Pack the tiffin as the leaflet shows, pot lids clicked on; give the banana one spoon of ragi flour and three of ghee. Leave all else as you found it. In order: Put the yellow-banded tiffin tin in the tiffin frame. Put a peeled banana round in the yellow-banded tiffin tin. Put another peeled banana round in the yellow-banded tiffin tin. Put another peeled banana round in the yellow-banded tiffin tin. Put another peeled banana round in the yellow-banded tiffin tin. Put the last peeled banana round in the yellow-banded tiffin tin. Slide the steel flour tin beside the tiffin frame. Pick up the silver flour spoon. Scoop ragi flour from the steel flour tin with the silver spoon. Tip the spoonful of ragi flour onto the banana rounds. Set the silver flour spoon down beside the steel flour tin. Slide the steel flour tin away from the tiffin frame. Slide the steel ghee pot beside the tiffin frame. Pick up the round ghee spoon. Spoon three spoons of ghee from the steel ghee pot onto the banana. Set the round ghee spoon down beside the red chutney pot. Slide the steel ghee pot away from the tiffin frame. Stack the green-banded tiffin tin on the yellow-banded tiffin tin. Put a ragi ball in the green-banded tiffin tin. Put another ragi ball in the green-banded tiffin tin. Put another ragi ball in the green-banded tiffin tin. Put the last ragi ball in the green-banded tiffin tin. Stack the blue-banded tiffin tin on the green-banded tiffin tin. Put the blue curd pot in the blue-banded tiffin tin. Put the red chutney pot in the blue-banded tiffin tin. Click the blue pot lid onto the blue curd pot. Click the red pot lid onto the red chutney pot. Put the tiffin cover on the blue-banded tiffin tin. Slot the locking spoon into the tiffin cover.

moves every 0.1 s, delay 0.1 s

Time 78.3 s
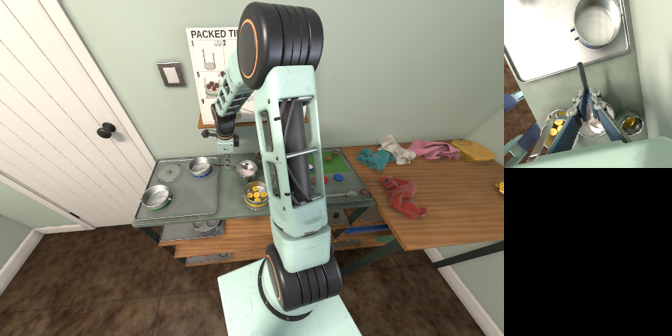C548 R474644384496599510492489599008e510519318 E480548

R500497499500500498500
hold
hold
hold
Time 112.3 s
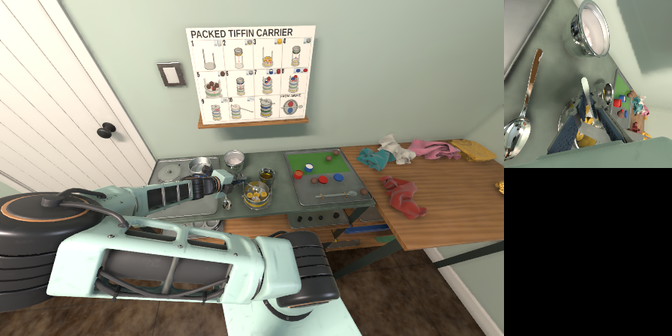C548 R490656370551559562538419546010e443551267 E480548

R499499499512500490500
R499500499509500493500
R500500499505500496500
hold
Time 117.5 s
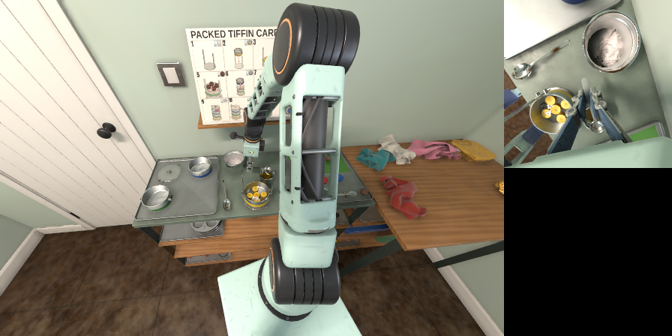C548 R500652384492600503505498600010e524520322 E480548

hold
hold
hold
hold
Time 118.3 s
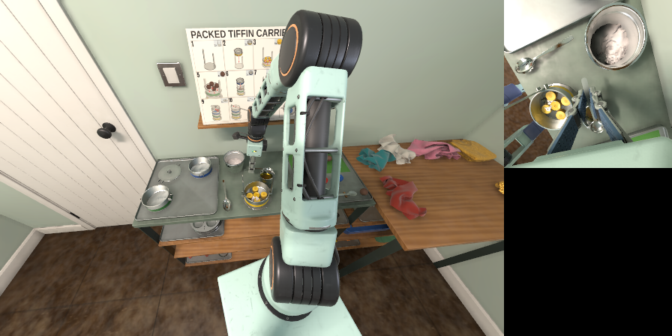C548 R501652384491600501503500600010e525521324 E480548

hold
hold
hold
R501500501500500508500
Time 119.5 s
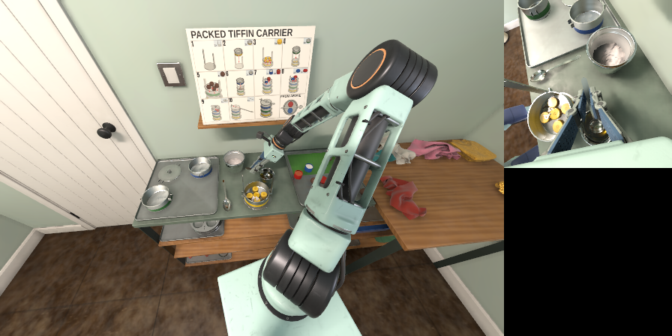C548 R504654384444583502503500600010e558531325 E480548

R506507500500500507500
R504508500500500500500
R505506500500500495500
R505505500500500492500
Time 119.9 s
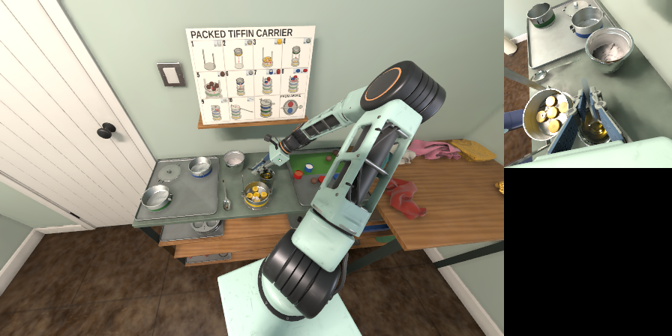C548 R507656384438578502503500600010e568538325 E480548

R502504499500500490500
R498504500500500489500
R493504500500500489500
R490504500499500486500
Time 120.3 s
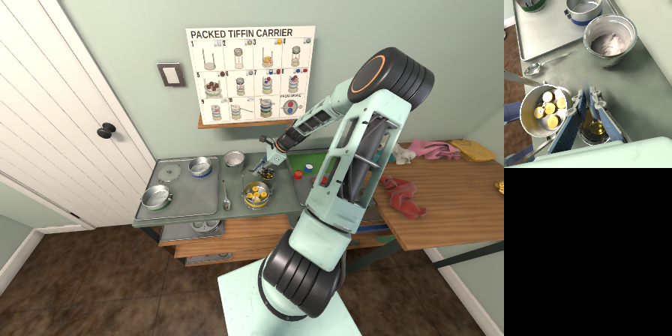C548 R507658384450586502503500600010e560534326 E480548

R490502500499500482500
R490501500499500480500
R492500500500500479500
R493497500500500479500
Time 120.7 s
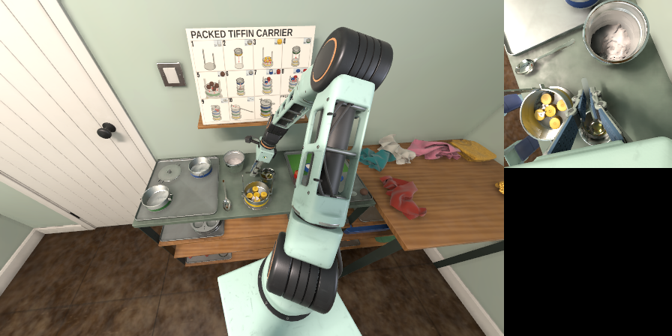C548 R503659384473596500503500600010e540527328 E480548

R493494500500500480500
R494490501500500485500
R496489501500500491500
R499491500500500496500
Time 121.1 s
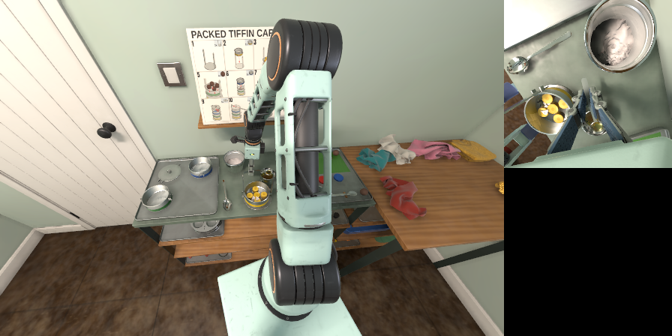C548 R500655384498600500503500600010e518523325 E480548

R499495500500500498500
hold
hold
hold
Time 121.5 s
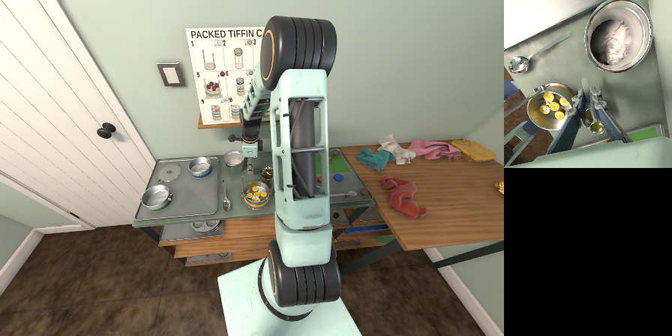C548 R500654384500600500503500600010e517522325 E480548

hold
hold
hold
hold
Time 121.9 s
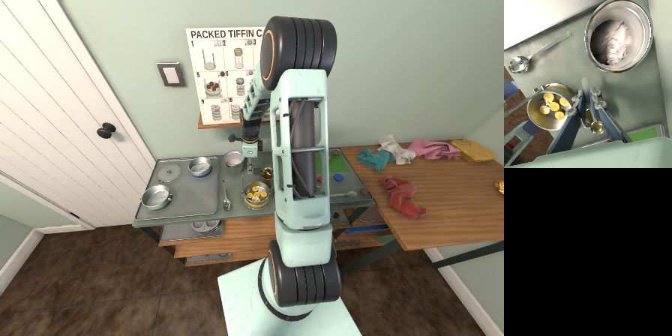C548 R500654384500600500503500600010e517522325 E480548

hold
hold
hold
hold
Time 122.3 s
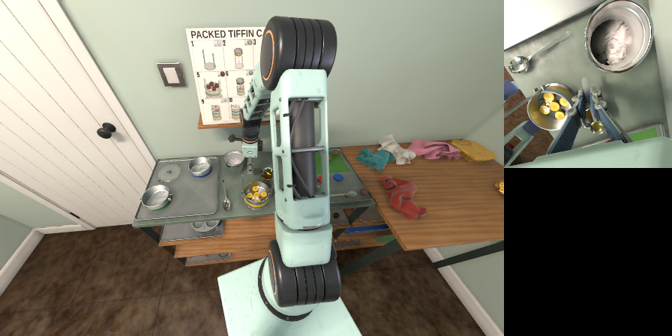C548 R500654384500600500503500600010e517522325 E480548

hold
hold
hold
hold
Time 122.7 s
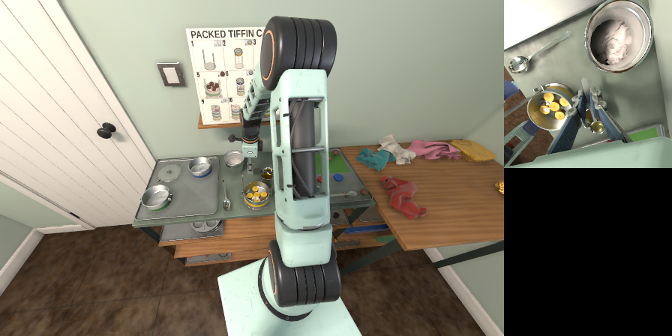C548 R500654384500600500503500600010e517522325 E480548

hold
hold
hold
hold
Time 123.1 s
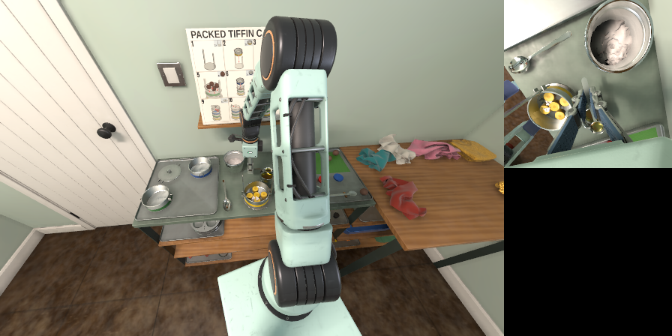C548 R500654384500600500503500600010e517522325 E480548

hold
hold
hold
hold
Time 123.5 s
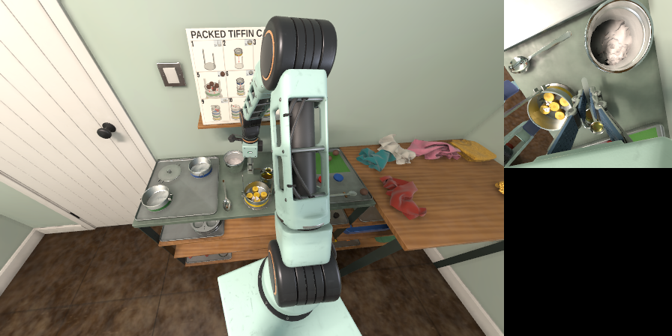C548 R500654384500600500503500600010e517522325 E480548

hold
hold
hold
hold
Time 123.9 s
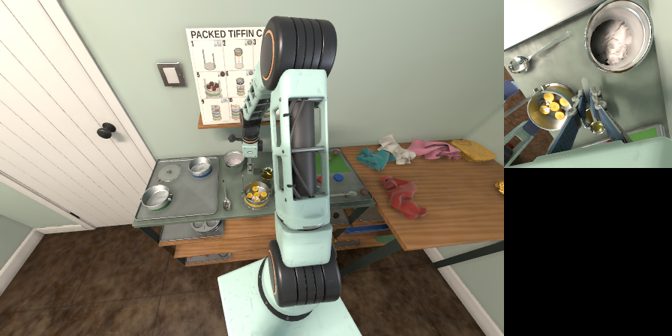C548 R500654384500600500503500600010e517522325 E480548

R498499496500506500500
R495499492500512500500
R492499489500515500500
R492499487499517500500
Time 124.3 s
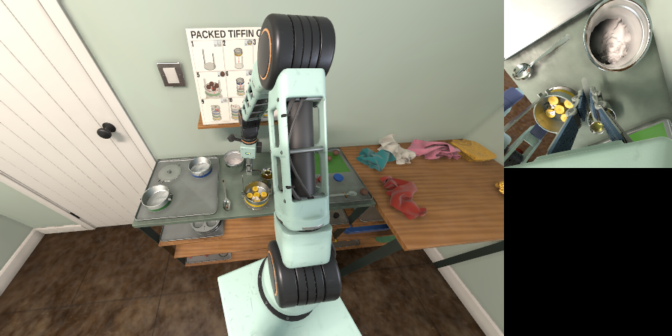C548 R498654381500600500517500598010e515521323 E480548

R492499487500519500500
R492500487500519500500
R492499487499518500500
R492499487500518499500
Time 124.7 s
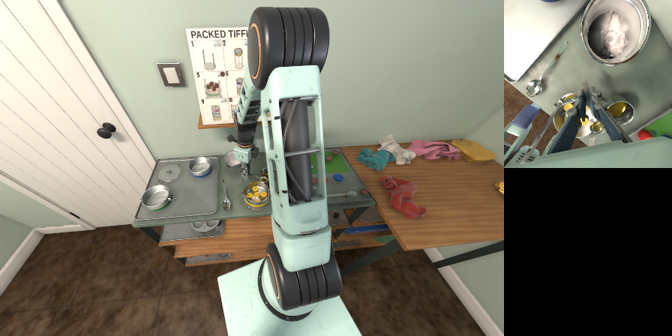C548 R495654376500600500541500591010e512519320 E480548

R491500488503517498500
R492501489506515495500
R495501493510510492500
R498502497514504489500
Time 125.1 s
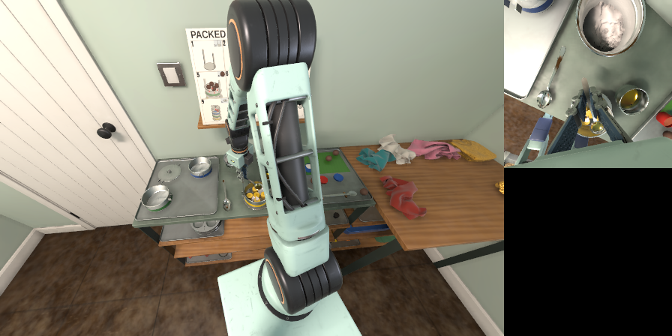C548 R492654371505600506562492578010e506517315 E480548

R499503499515501488500
R499503499515500487500
R499503499515500487500
R498503499515500487500
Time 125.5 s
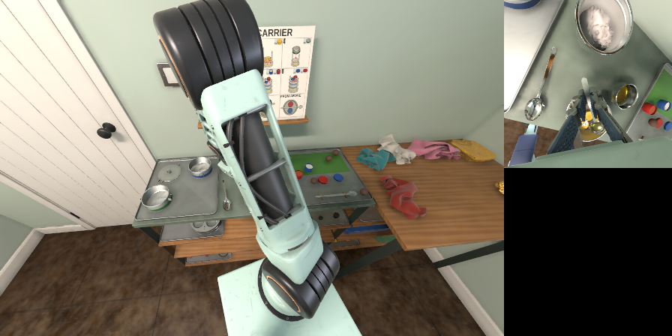C548 R491655370522594527560465572010e490517305 E480548

R498502500515500487500e435527458
R499502500516500487500
R498501499516499487500
R498501499516499487500
